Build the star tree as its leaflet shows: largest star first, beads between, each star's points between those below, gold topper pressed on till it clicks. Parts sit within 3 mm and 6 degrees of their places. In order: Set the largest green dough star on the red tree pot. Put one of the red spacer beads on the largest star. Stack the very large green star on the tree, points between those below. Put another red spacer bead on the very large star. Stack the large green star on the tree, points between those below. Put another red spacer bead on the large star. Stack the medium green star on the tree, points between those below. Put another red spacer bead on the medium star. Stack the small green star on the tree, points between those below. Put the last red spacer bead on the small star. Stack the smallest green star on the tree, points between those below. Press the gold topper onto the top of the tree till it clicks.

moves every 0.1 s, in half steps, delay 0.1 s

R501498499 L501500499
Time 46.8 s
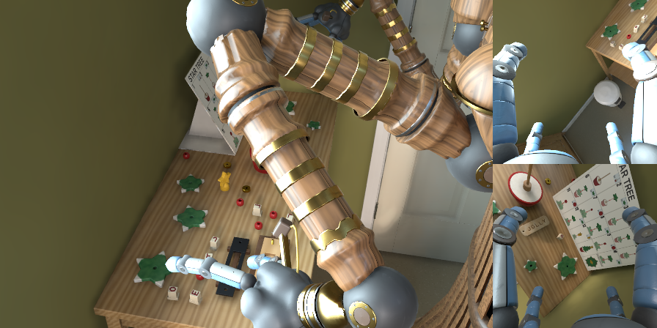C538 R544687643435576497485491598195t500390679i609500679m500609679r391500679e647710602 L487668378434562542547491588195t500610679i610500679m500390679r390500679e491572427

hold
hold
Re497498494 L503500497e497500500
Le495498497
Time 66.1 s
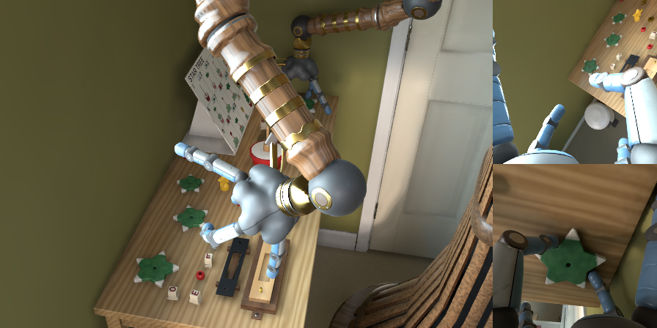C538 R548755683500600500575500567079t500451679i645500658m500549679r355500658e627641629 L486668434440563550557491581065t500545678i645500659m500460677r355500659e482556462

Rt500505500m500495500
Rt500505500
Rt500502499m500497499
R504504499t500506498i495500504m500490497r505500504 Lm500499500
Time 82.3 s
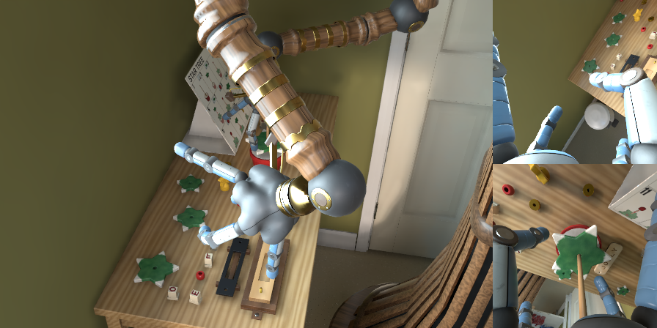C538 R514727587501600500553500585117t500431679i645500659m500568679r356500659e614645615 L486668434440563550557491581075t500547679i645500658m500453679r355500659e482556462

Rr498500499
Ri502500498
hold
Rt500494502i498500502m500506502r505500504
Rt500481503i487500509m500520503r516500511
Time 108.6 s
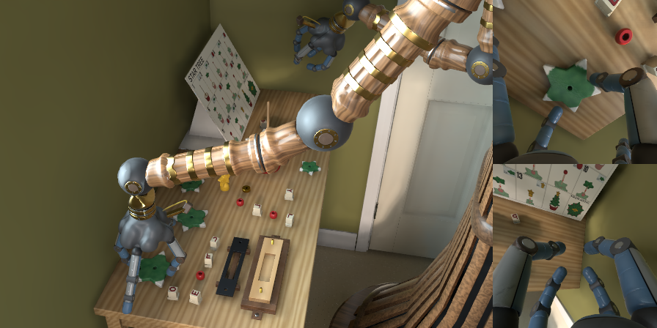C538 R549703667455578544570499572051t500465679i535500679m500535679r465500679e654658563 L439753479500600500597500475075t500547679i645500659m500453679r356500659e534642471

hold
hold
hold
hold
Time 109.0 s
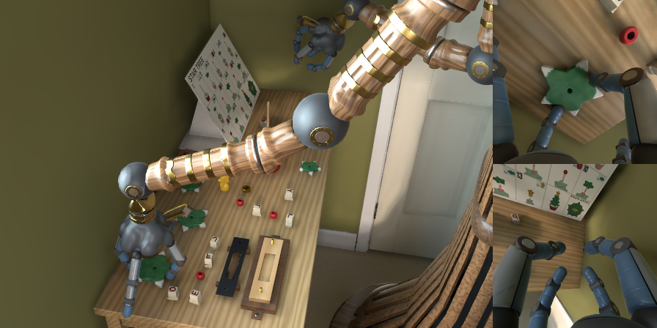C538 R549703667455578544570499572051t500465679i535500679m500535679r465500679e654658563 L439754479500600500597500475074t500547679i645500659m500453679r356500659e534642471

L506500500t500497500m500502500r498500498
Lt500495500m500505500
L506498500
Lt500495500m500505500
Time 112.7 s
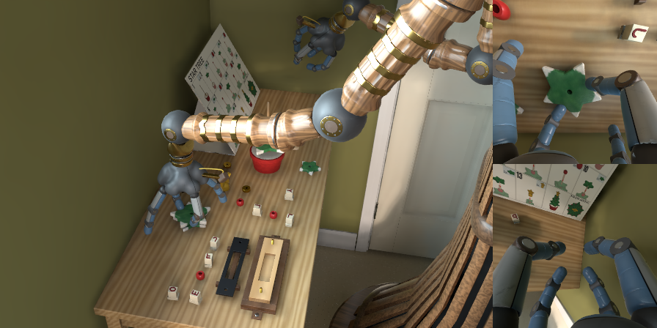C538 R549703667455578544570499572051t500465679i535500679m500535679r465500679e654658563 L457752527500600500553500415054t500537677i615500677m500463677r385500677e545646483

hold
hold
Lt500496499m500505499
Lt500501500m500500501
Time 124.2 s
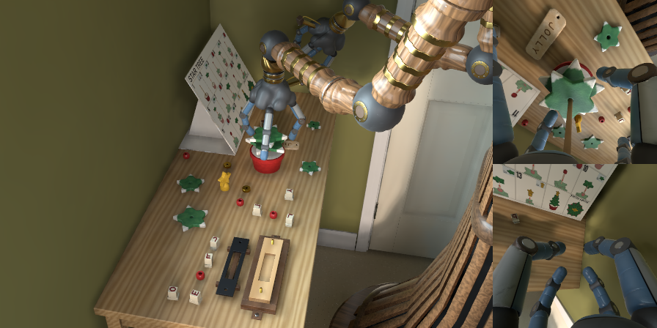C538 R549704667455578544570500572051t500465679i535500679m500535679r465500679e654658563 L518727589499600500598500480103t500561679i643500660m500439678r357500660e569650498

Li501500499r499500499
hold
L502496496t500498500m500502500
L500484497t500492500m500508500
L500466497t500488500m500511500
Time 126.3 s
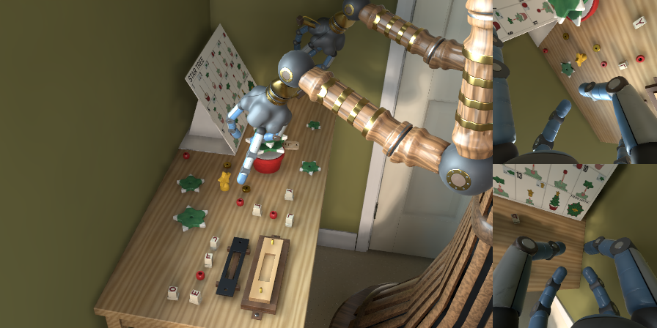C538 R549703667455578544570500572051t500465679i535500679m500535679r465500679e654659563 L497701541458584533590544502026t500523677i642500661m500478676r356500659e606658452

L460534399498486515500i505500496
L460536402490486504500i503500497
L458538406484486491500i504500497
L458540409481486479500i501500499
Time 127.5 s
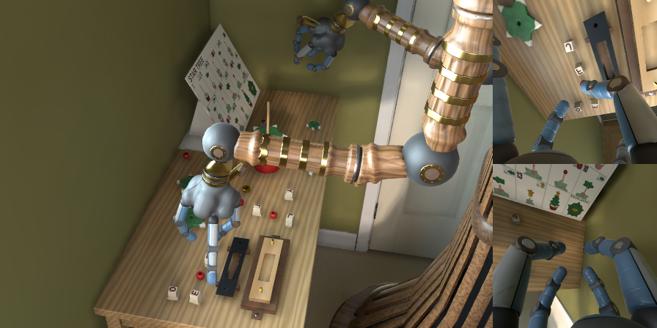C538 R549703667455578544570499572051t500465679i535500679m500535679r465500679e654659563 L471734480488599502598511517035t500527679i644500659m500473679r355500658e579658466

L490560474497496481500
L498540489
L503518497
hold
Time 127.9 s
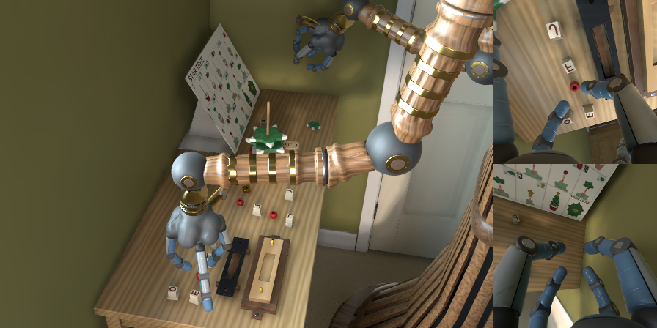C538 R549703667455578544570499572051t500465679i535500679m500535679r465500679e654658563 L469747475500600501598499519035t500527679i644500659m500473679r355500658e571657469

L503498500
hold
hold
hold
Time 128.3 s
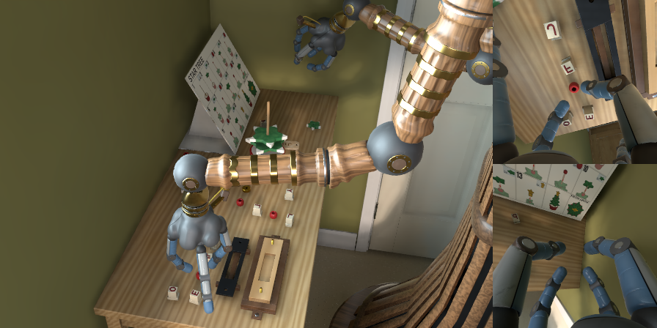C538 R549703667455578544570499572051t500465679i535500679m500535679r465500679e654658563 L469747476500600500598500519035t500527679i644500659m500473679r355500658e571657469

L500498500
hold
hold
hold
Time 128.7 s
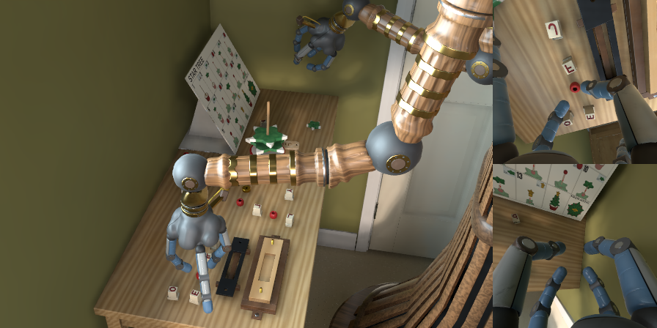C538 R549703667455578544570499572051t500465679i535500679m500535679r465500679e654658563 L469747476500600500598500519035t500527679i644500659m500473679r355500658e571657469

L503506500
L503516500
L501526499
L501530499
L501524499
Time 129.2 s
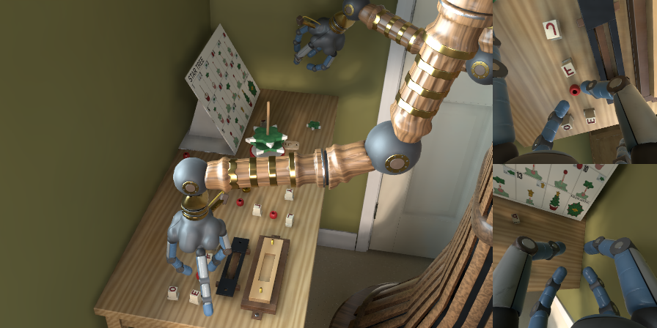C538 R549703667455578544570499572051t500465679i535500679m500535679r465500679e654658563 L469751476500600500598500519035t500527679i644500659m500473679r355500658e570656469

L503514500
L503506500
hold
hold
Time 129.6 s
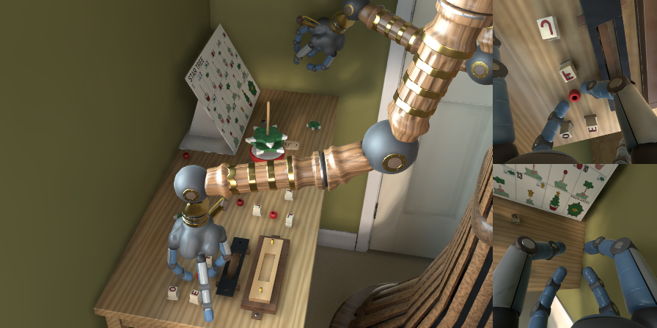C538 R549703667455578544570499572051t500465679i535500679m500535679r465500679e654658563 L469754476500600500598500519035t500527679i644500659m500473679r355500658e570656469

hold
Lt500495500i502500498m500505500
hold
Lt500495500
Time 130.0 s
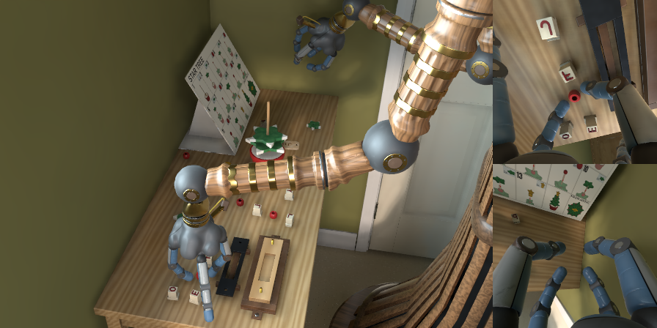C538 R549703667455578544570499572051t500465679i535500679m500535679r465500679e654658563 L469754476500600500598500519029t500524679i644500660m500476679r355500658e570656469

Lt500495500m500505500
Lt500495500m500505500
Lt500495500m500505500
Lt500495500m500506500
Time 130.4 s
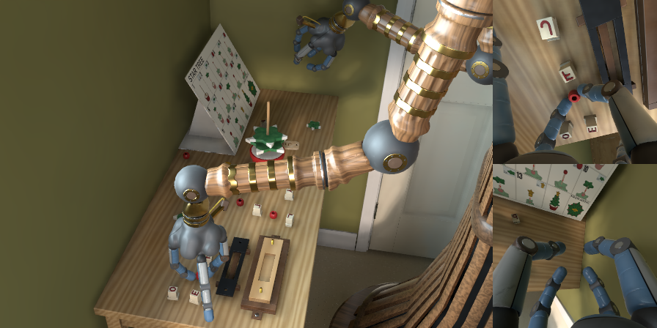C538 R549703667455578544570499572051t500465679i535500679m500535679r465500679e654658563 L469754476500600500598500519019t500519679i643500660m500480679r355500658e570656469

Lt500498498i502500498m500504497
Lt500495496i499500500m500509494r502500502
Lt500492495i495500504m500513492r507500506
Li493500506m500511494r510500508
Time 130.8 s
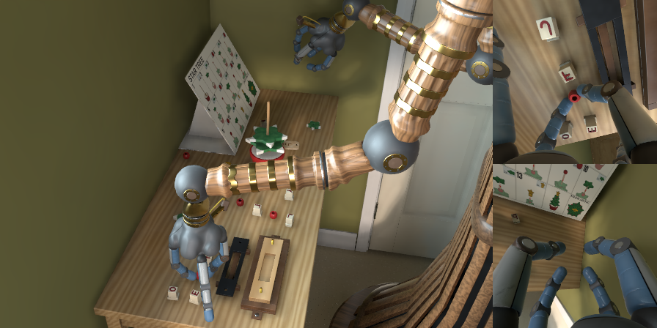C538 R549703667455578544570499572051t500465679i535500679m500535679r465500679e654659563 L469754476500600500598500519017t500518678i639500664m500482678r357500660e570656469

Li494500505r510500508
Li495500503r508500506
Li495500503r508500505
L500492500r505500503
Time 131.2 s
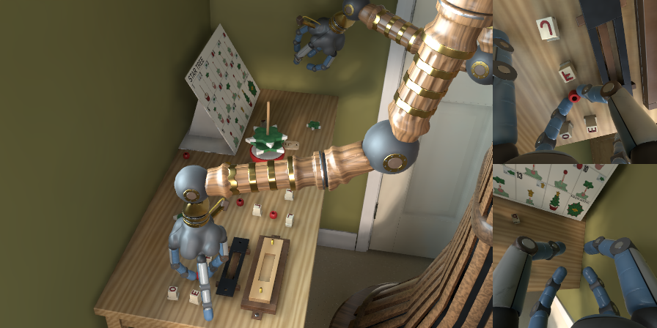C538 R549703667455578544570499572051t500465679i535500679m500535679r465500679e654658563 L469754476500600500598500519017t500518679i628500672m500482678r369500669e570656469

L500478500i502500499r504500503
L503458503500502503500r506500504
L508434509500502508500r505500503
L515420519502504517500r500500499
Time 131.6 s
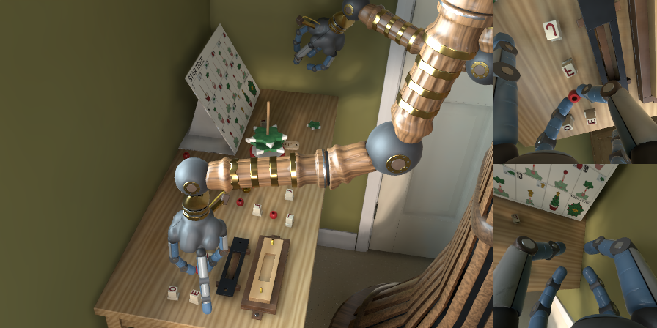C538 R549703667455578544570499572051t500465679i535500679m500535679r465500679e654658563 L469748476498600500598502518017t500518679i627500672m500482678r374500673e571657469

L520414531503506524500i501500499r499500499
L523416544505508530500m500510495r502500501
L527422554507510532500r506500503
L531428561510510532500
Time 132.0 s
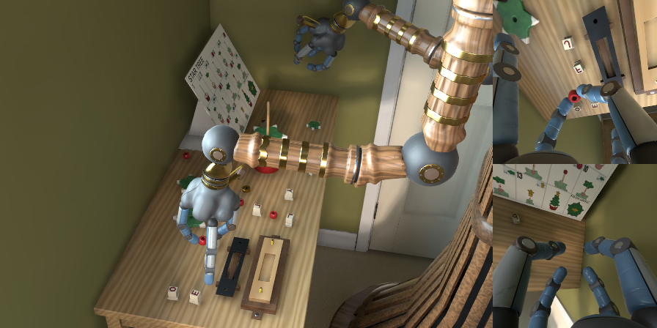C538 R549703667455578544570499572051t500465679i535500679m500535679r465500679e654658563 L473727486476597504596523513017t500518679i625500674m500481678r377500674e592659460

L532434568512510532500
L534440571514510530500r504500501
L536444576515510529500
L537450577517510528500r504500501
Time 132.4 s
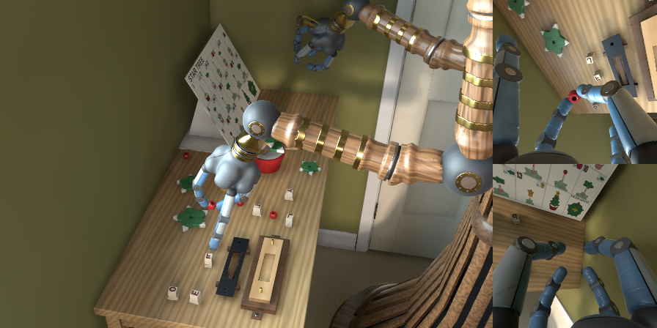C538 R549703667455578544570499572051t500465679i535500679m500535679r465500679e654659563 L479714502456588515590543510017t500518679i624500674m500481678r383500676e607658452

L537454580518512526500
L538456581517512519500
L537460580515510511500
L537464580510510502500
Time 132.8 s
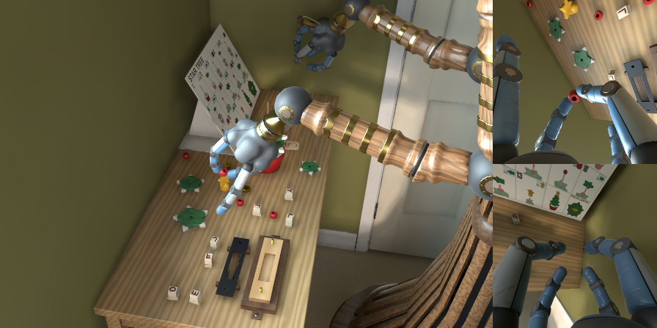C538 R549703667455578544570499572051t500465679i535500679m500535679r465500679e654659563 L486705518446580527584554509017t500518679i624500674m500481678r385500677e614656448

L537468583505510490500
L537474583500508482500
L538482579493506474500
L538488576489502470500
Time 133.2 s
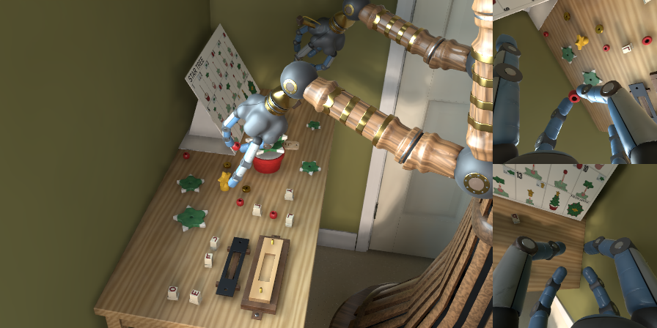C538 R549703667455578544570499572051t500465679i535500679m500535679r465500679e654659563 L495698538457585530590544504017t500518679i624500674m500481678r385500677e606658454

L539494573485500468500
L540498572483500467500
L541500573481500466500
L540498577479500468500
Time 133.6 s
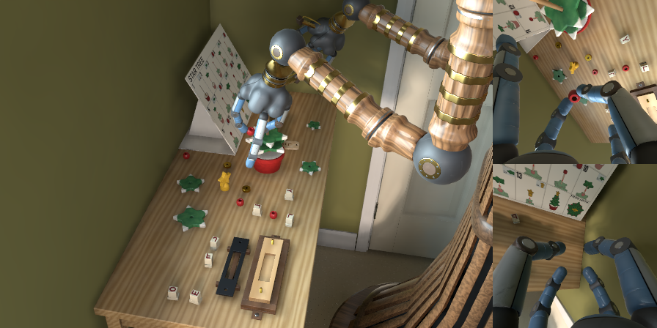C538 R549703667455578544570499572051t500465679i535500679m500535679r465500679e654659563 L504699554478596519597523500017t500518679i624500674m500481678r385500677e590659468

L540496583480504469500
L535488587482508474500
L528474591481514479500
L519462593485522486500
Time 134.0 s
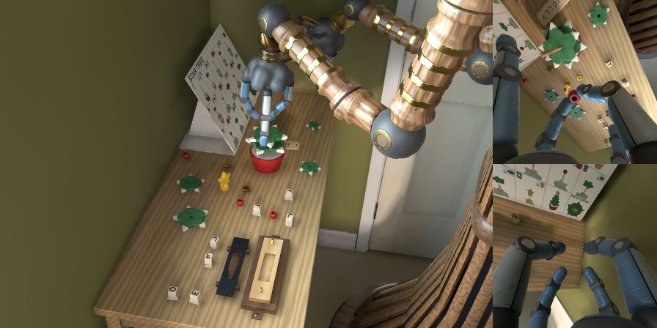C538 R549704667456578544570499572051t500465679i535500679m500535679r465500679e654659563 L511697570495600507600506494017t500518679i624500674m500481678r385500677e576656482

L515454591489526494500
R502498496501500501500 L512466573495522497500
L509492543499512499500
R502496496 L506508516
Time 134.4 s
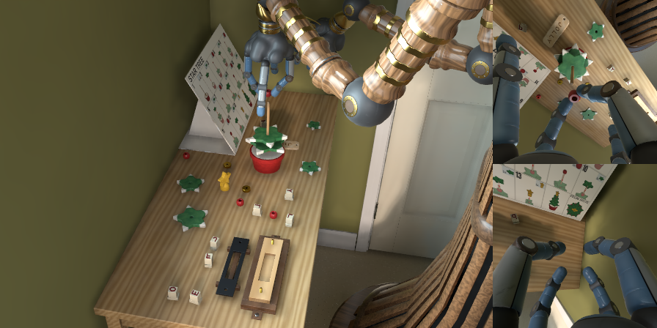C538 R549704667455578544570500572051t500465679i535500679m500535679r465500679e655658562 L515690589500600499597500477017t500518679i624500674m500481678r385500677e563648501

hold
hold
hold
hold
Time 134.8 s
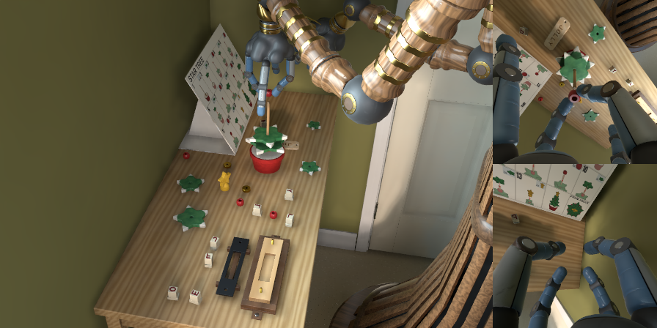C538 R549703667455578544570499572051t500465679i535500679m500535679r465500679e655658563 L515691590500600500597500477017t500518679i624500674m500481678r385500677e563648501

L503512497
L503522497
L503522497
L502518496
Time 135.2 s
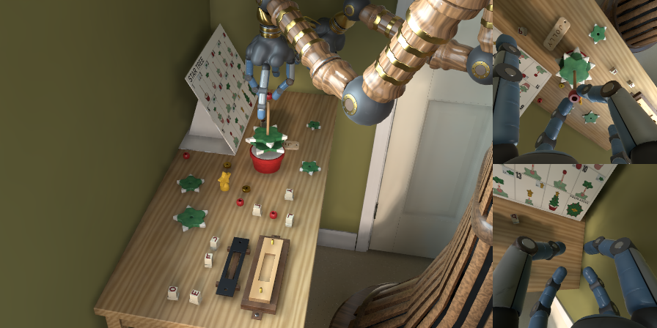C538 R549703667455578544570500572051t500465679i535500679m500535679r465500679e655658563 L515694590500600500597500477017t500518679i624500674m500481678r385500677e563648501

L502514496
L502510496
L500506497
hold
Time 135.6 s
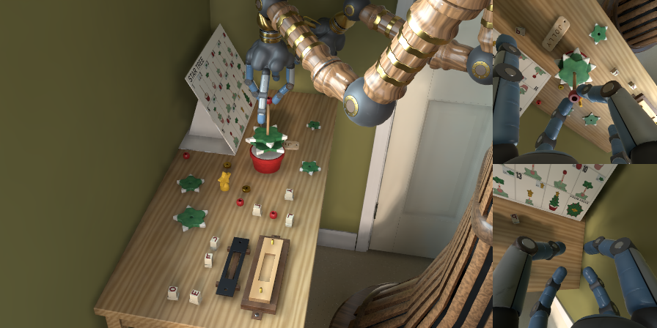C538 R549703667455578544570499572051t500465679i535500679m500535679r465500679e655658563 L515698590500600500597500477017t500518679i624500674m500481678r385500677e564648500

hold
hold
Lt500492495m501509496
hold
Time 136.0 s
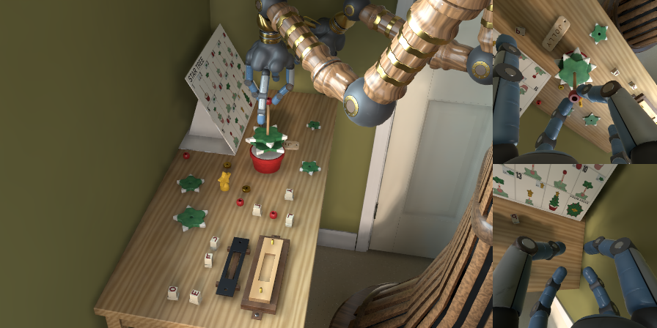C538 R549703667455578544570499572051t500465679i535500679m500535679r465500679e655658563 L515698590500600500597500477017t500518678i624500674m500481678r385500677e564649500

L502498496
hold
L502498496m500511494
hold
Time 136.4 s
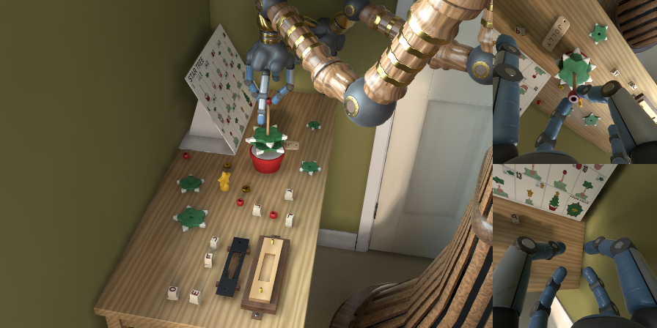C538 R549703667455578544570499572051t500465679i535500679m500535679r465500679e655658563 L515698589500600500597500477017t500517677i624500674m501480679r385500677e564649500

hold
L500508497
L500522497
L502536496
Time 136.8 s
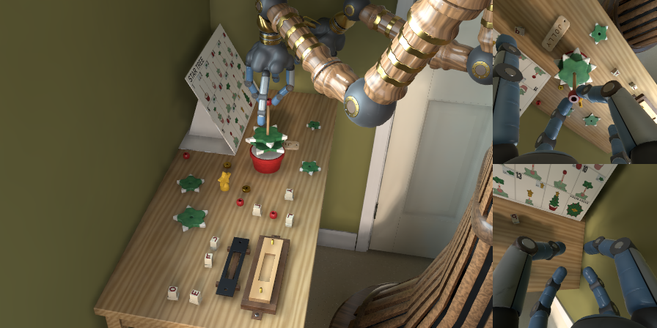C538 R549703667455578544570499572051t500465679i535500679m500535679r465500679e655658563 L515699589500600500597500477017t500517678i624500674m501481679r385500677e564649500

L503542497
L501544499
L500546497
L502546496
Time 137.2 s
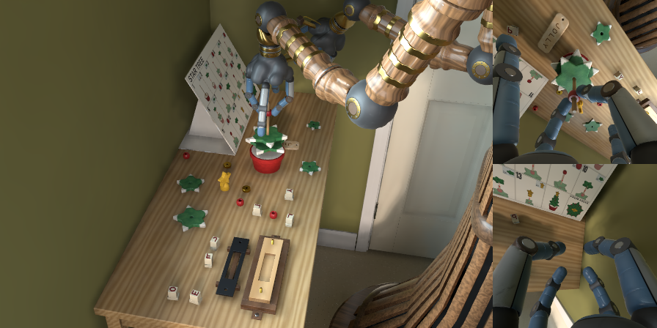C538 R549703667455578544570499572051t500465679i535500679m500535679r465500679e655658563 L515710589500600499597500477017t500517678i624500674m501481679r385500677e565649499

L503544497
L501544499
L500544497
L502534496t500494497m500511494
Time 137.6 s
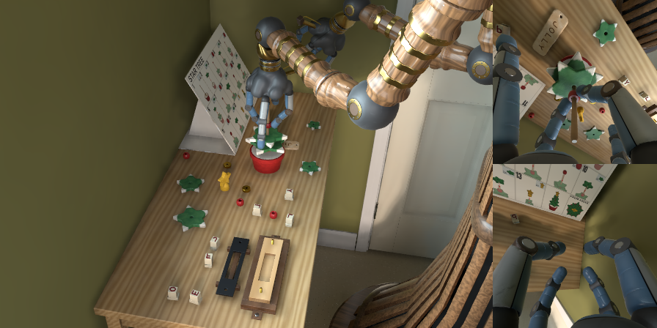C538 R549703667455578544570499572051t500465679i535500679m500535679r465500679e655658563 L515720590500600499597500477017t500517678i624500674m500481679r385500677e566649498

L502522496
L500510497
L501502499
hold
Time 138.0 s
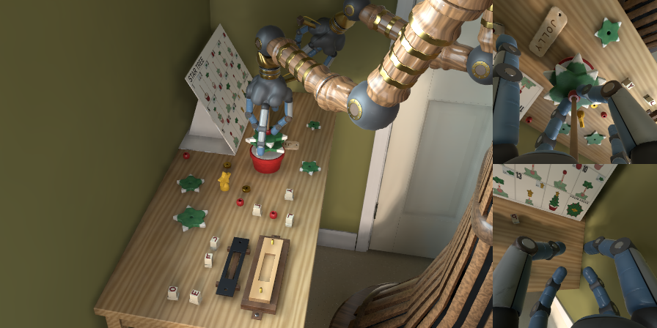C538 R549703667455578544570499572051t500465679i535500679m500535679r465500679e655658563 L515724589500600500597500477017t500517678i624500674m500481678r385500677e566650498

hold
Lt500495497i504500498m500508496
Lt500498499i501500499m500503499
Lt500501500i499500500m500499500
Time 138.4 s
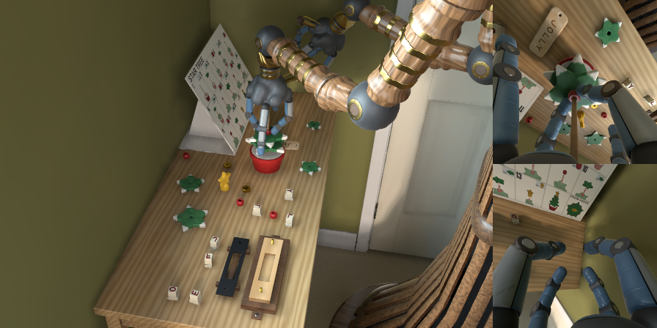C538 R549703667455578544570499572051t500465679i535500679m500535679r465500679e655658563 L515724590500600500597500477018t500518678i626500673m500481679r385500677e566650498

Lt500501500i499500501m500499500
Lt500502500m500498500
Lt500502500m500498500
Lt500506500i505500497m500494500r491500496
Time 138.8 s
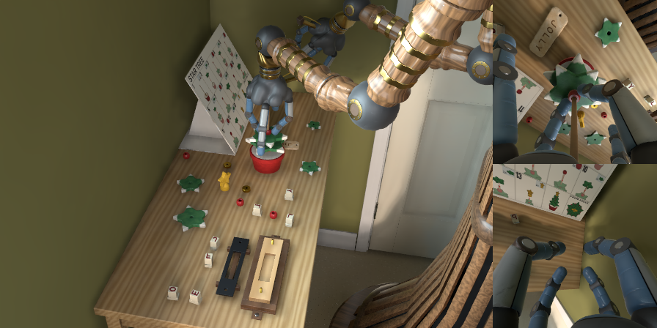C538 R549703667455578544570499572051t500465679i535500679m500535679r465500679e655658563 L515724590500600500597500477021t500520678i625500674m500479679r385500677e566650498

Lt500512501i512500492m500489500r481500490
Lt500516501i509500493m500485500r482500490
Lt500517500i513500490m500484500r484500489
Lr487500491
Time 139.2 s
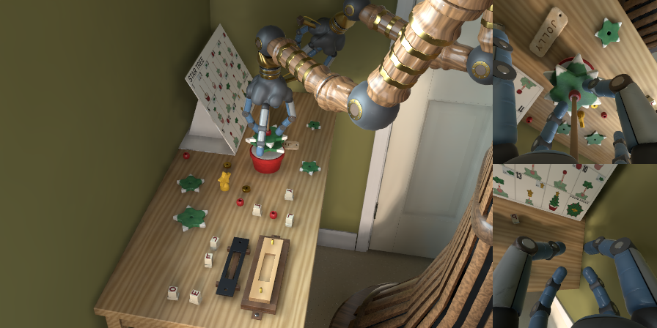C538 R549703667455578544570499572051t500465679i535500679m500535679r465500679e655658563 L515724590500600500597500477052t500537679i633500668m500465679r366500667e566650498

Lt500506500i509500493r490500493
Li505500496r493500495
Li505500495
L500496497
L500484497i504500496r499500499
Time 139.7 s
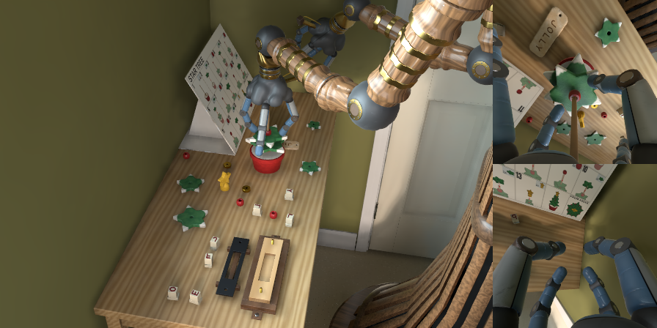C538 R549703667455578544570499572051t500465679i535500679m500535679r465500679e655658563 L515724590500600500597500477065t500543679i642500661m500458679r355500659e566650498

L502466496
L502440496
L500416497r498500498
L501400499
